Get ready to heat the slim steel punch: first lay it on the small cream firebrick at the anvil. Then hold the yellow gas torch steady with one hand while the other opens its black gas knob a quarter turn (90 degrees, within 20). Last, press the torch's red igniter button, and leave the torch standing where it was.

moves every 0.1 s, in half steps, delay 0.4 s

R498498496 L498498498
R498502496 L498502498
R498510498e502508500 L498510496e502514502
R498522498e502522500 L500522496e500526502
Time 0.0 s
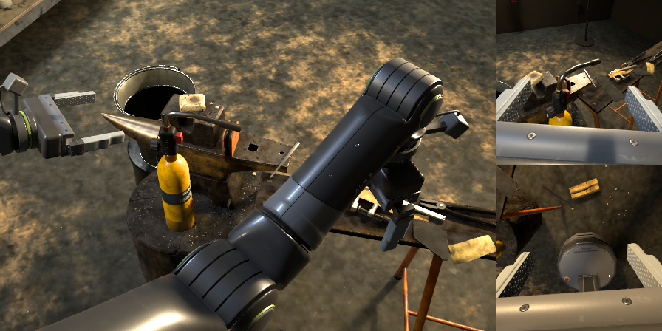C549 R545652358500600500536500407110e497622309 L441664417578529555557502418110e332626361

R500532496e502532500 L500532498e500536504
R500540496e502538500 L498540498e502540502
R500548496e500542500 L498548498e504546498
R498548496e500542500 L498546496e504546500
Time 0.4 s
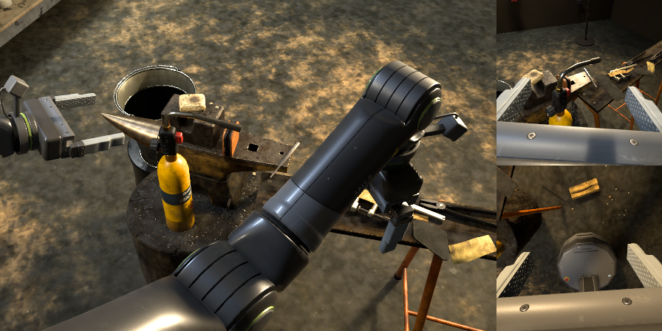C549 R545654358500600500536500407110e496623309 L441666417578529555557502418110e332627361

R498540498e500540500 L500540496e502542502
R498536498e502538502 L498538498e500542504
R500538498e502538500 L498538498e500542504
R500540496e502538500 L498540498e500542502
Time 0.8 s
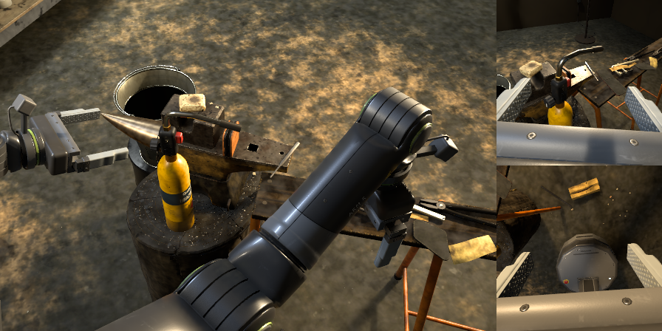C549 R545664357500600500536500407110e496632309 L441676417578529555558502418110e333636361

R500536496e502538500 L498538498e500540502
R498536496e502538500 L498538498e500540504
R498540498e502538500 L498540496e500542502
R498540498e502540500 L498540496e500542502
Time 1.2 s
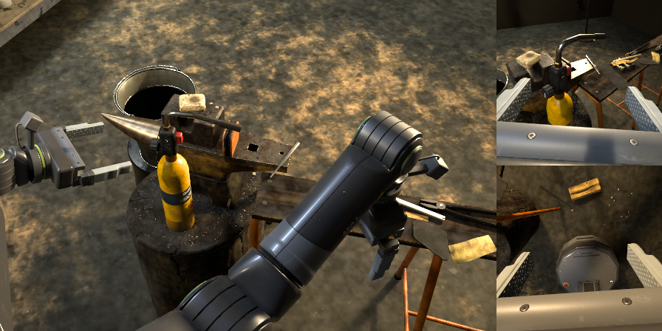C549 R545673358500600500536500407110e496641309 L441685417578529555557502418110e333645361

R500538498e502540500 L498538498e500542504
R500540496e502540500 L500540498e500542504
R500538496e502538500 L500538498e500542504
R498538496e502538500 L498538498e500542502
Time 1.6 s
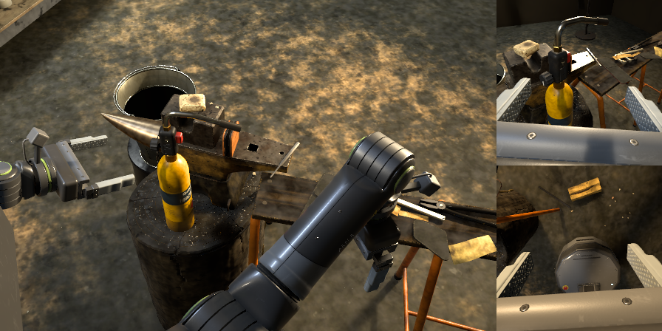C549 R545682358500600500536500407110e496650309 L441694417578529555557502418110e333654360

R498538498e502538500 L498538498e500540502
R498538498e502538500 L498538498e500540502
R500532498e502536502 L500534498e498540504
R500524498e504532502 L500524498e497534508
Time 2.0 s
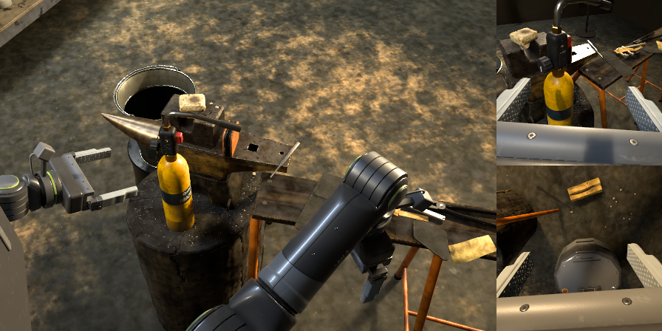C549 R545691357500600500536500407110e496659309 L441703417578529555557502418110e333664361

R500512496e504520502 L498512498e497520506
R498502496
hold
hold
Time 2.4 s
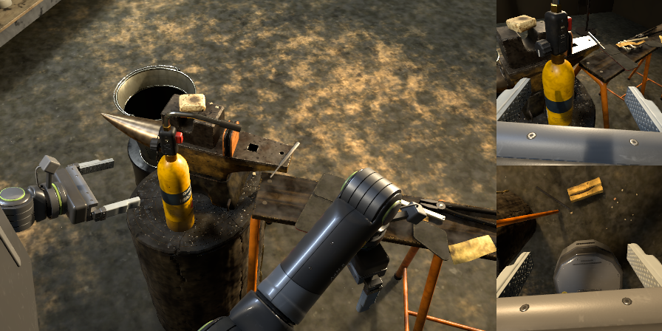C549 R545699358500600500536500407110e496668309 L441711417578529555558502418110e333672361

hold
hold
L522506501500496496460
L549512504499492494460
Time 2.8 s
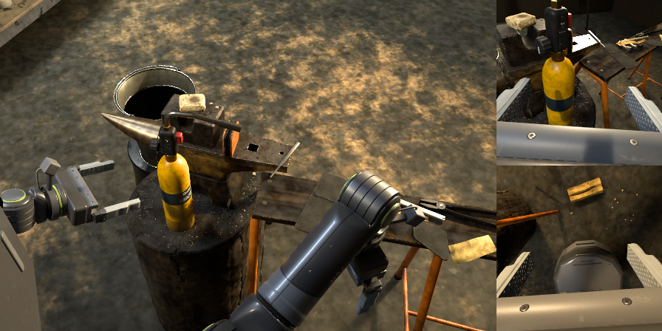C549 R545700357500600500536500407110e497670309 L440712417578529555557502418110e332674362

L575510503499488492460
L591508503501484492500
L599510506503480496500
L600512508502480500460
L598516512497480504460
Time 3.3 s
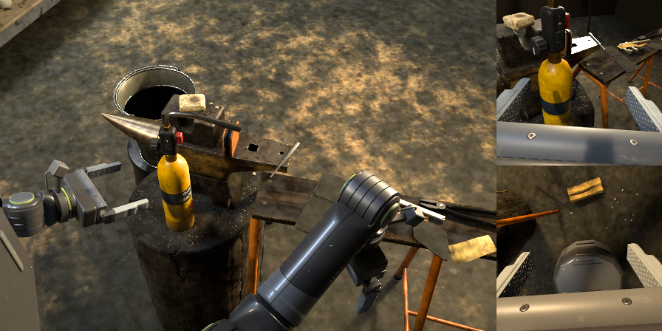C549 R545700358500600500536500407110e497670309 L446713418577527558560500420110e338681359

L599520518493480507467
L597522521489484507500
L595524523485486508500
L594522527481486510500
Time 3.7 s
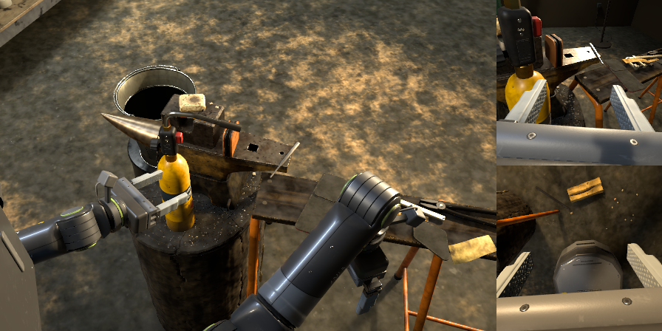C549 R545700357500600500536500407110e497670309 L467716419569524568571499429067e364700348

L594518531479486513500
L591512539480486515500
L584506546478486515500
L573496556478486517500
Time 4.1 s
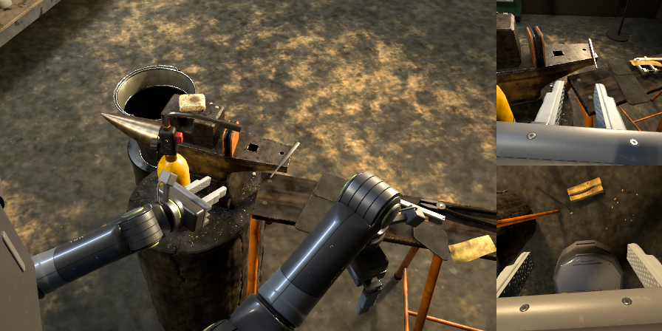C549 R545700358500600500536500407110e496671309 L489721424558533575580498439034e392709352

L562490559478486517500
L542488551483488512500
L523490540489490507500
R498498496 L508494519
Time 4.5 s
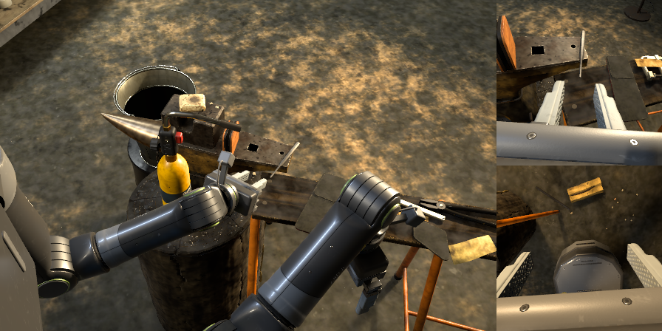C549 R545700358500600500536500407110e496671309 L510725434545550574586497449034e417709369

hold
L498498496500500500500
hold
L500500500
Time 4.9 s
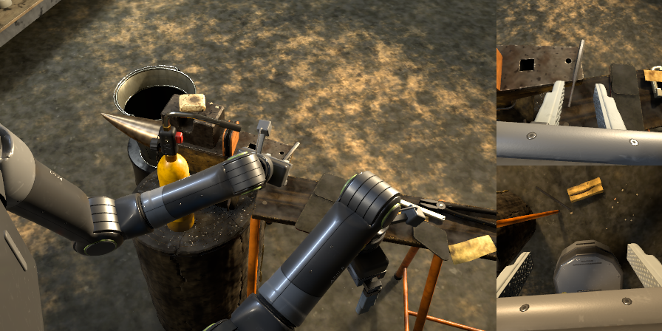C549 R545700358500600500536500407110e496671309 L520723445533564570591500458034e434703385

L506512513
L514526529
L519538542
L520544548
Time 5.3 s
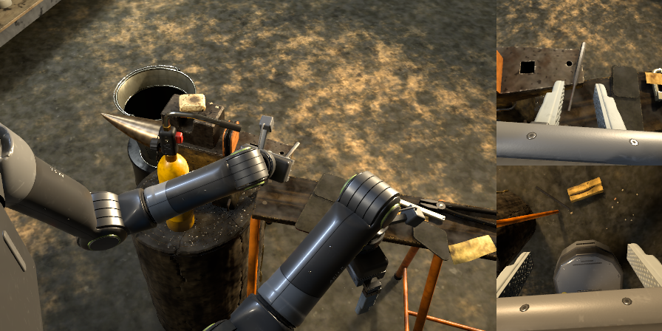C549 R545700358500600500536500407110e496671309 L521723446532564570591500458034e434702386

L517538544
L514528535
L511518521500500500500
L505510511500500500466
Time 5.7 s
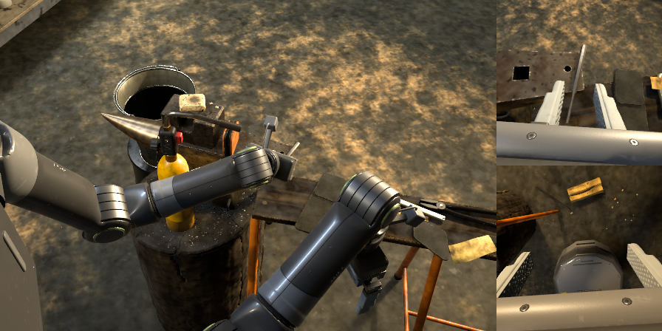C549 R545700358500600500536500407110e496671309 L524729452532564570591500458034e437700390

L503504508
L500504504
hold
hold
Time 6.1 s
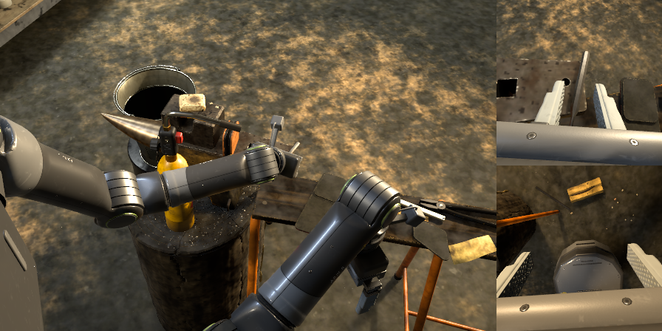C549 R545700358500600500536500407110e496671309 L527736461532564570591500458034e441696395

hold
hold
hold
hold
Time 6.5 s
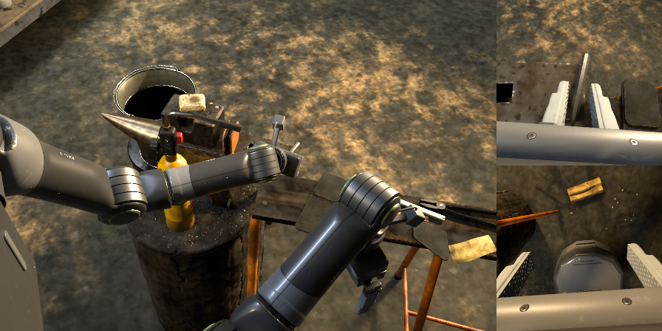C549 R545700358500600500536500407110e496671309 L528738462532564570591500458016e442695395

hold
hold
L498496496
hold
L498496496
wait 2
L503474496
L509448493500502500500
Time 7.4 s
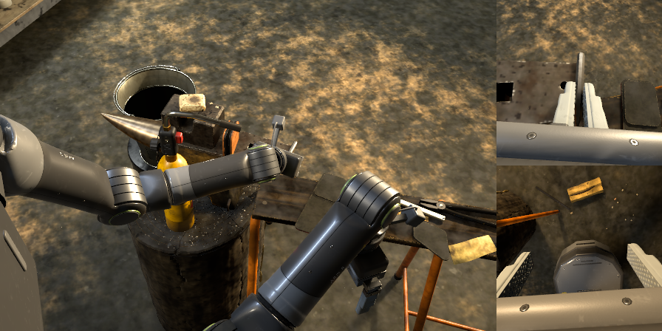C549 R545700358500600500536500407110e496671309 L528737462532564570591500458009e442695395

L525428489498508502500
L539418487498512504500
L541408493497514504500
L530404500494516503500
L508404515494516501500
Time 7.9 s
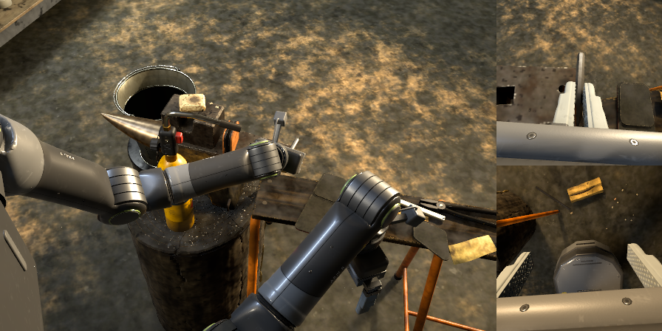C549 R545700358500600500536500407110e496671309 L529732461532564569591500458009e442695396

L485408530494516499500
L463420543496512498500
L445434549498510496500
L432450551498508496500
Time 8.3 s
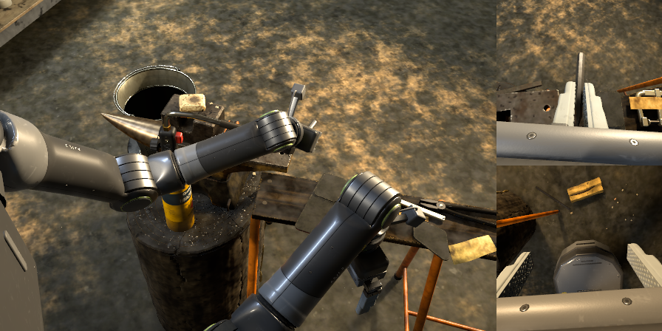C549 R545701358500600500536500407110e496671309 L537713460538567564586501448009e448689401

L423458550
L417466546500502498500
L412474543502504498500
L408480539
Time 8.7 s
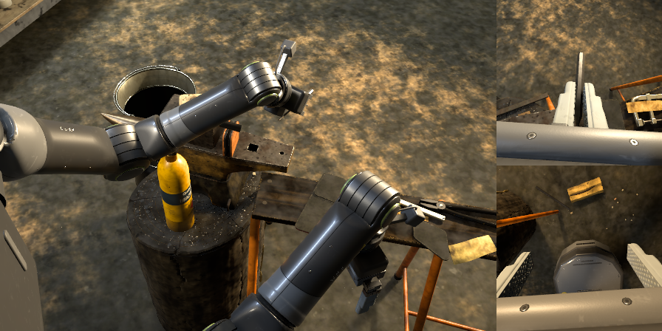C549 R545700358500600500536500407110e496671309 L530696469545569557580498440009e440684415

L406484536502502500500
L403488528504502502500
L400494520504504502500
L398502510504506502500
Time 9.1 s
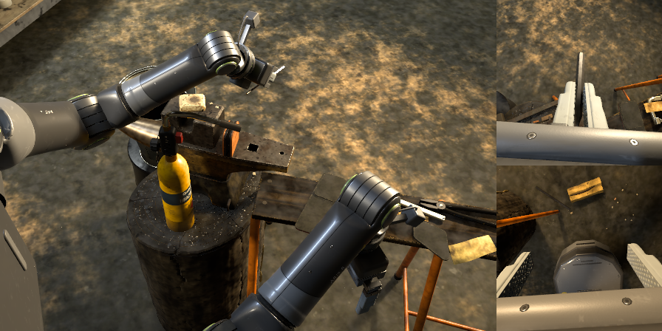C549 R545700358500600500536500407110e496671309 L512689480547568555578497437009e421678428

L401510500504510502500
L408524485502516502500
L416536470500522500500
L431546460500526498500
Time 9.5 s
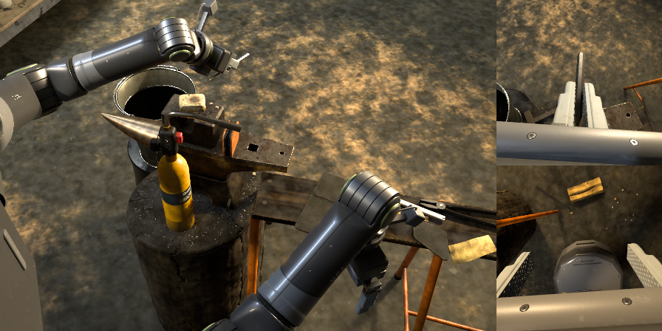C549 R545700358500600500536500407110e496671309 L491687487548567556576499436009e395666437

L445552458502528498500
L464546470504522498500
L480532482503514496500
L491516491
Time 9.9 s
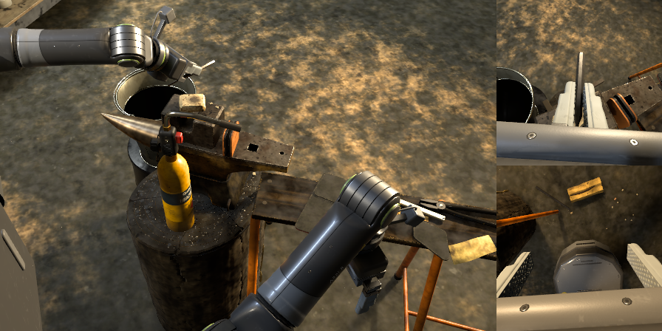C549 R545700358500600500536500407110e496671309 L471693484554567551568500427009e370646439

L495502495500502500500
hold
L498496496
L500498498
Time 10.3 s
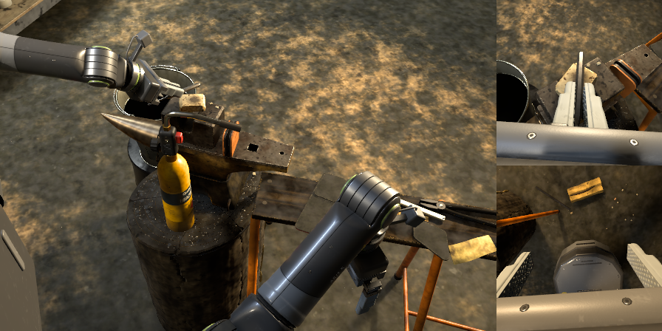C549 R545700358500600500536500407110e497671309 L463703478564564543555500417009e361642435

L509504505
L518510512
L526516519
L528520519
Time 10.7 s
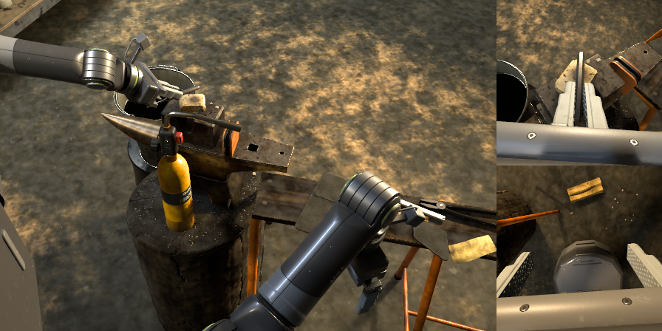C549 R545700358500600500536500407110e496671309 L462704478564565542555500416009e361642435

L521520510
L508516503500500500517
L500508498
L498502496
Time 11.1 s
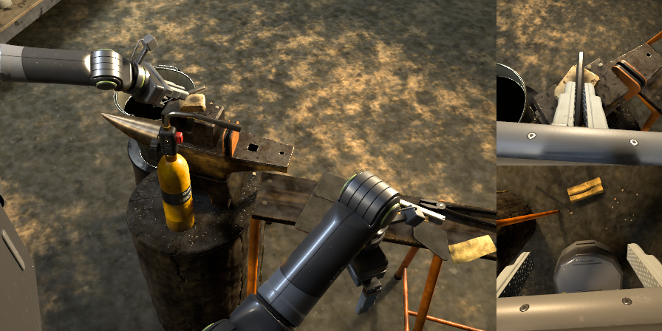C549 R545700358500600500536500407110e496671309 L466707481564565542555500416009e364652434

L498500496
hold
hold
hold
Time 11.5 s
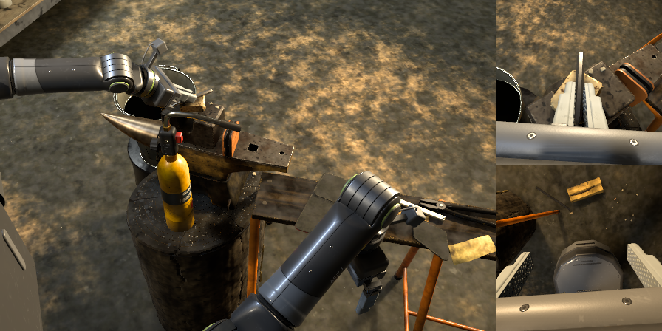C549 R545700358500600500536500407110e496671309 L469711483564565541554500416009e368659432

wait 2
L485484492502498500540
L470472485502496500540
L449480478500494500540
L434494472500492500540
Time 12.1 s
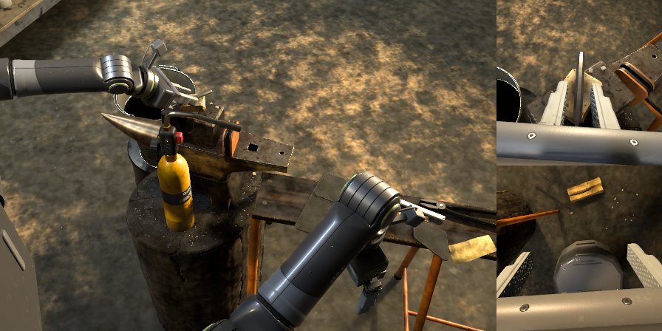C549 R545700358500600500536500407110e496671309 L469711483564565542554500416026e368660432

L432498470500492500540
L438500473500492500540
L443500475500492500530
L445502474500490500500
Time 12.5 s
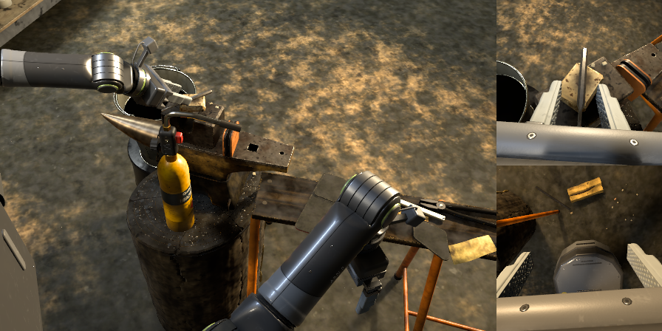C549 R545700358500600500536500407110e496671309 L463708481563564544557500418047e362650433

L440512471500482498500
L436524467500472496500
L439530461502466496500
L448530456502464498500
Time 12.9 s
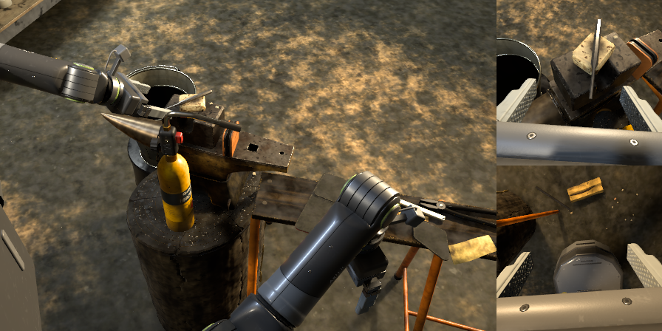C549 R545700358500600500536500407110e497671309 L450709475560564548562501421105e355636433

L459530444502464500500
L468530433502464500500
L482526420500464500500
L497520410500464500500
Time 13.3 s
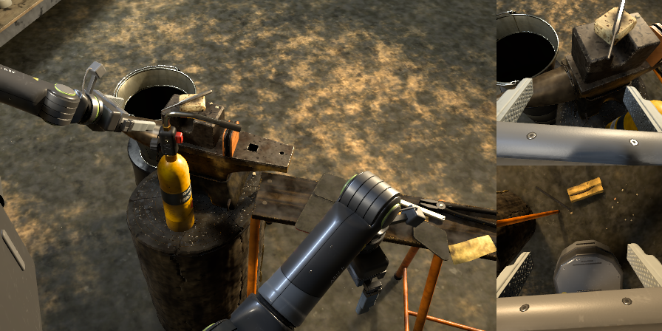C549 R545700358500600500536500407110e497671309 L437714468551563558575499434106e348639427

L517510407498462500500
L533502409496462498500
L549496422498464498500
L557492439498464498500
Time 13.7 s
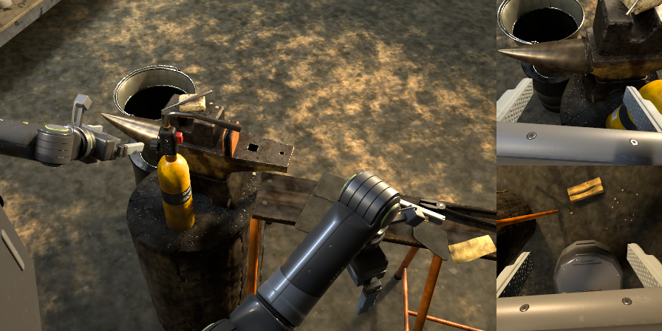C549 R545700358500600500536500407110e497671309 L430720454534562571591499458106e342665407

L563496458498462498500
L567506472498462500500
L572514481498464500500
L573518489500464500500
